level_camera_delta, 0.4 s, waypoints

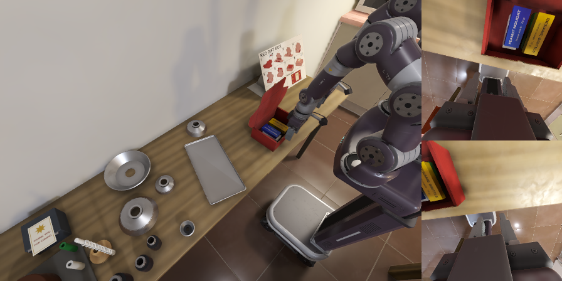R 576 695 783, 0 100 0, 71 0 71, 36. L 373 694 571, 0 100 -1, 71 1 71, 52. Base. Camera 844, -1 79 61, 100 1 0

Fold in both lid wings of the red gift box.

R484489506499485500504 L482490504501514498488 B500500500
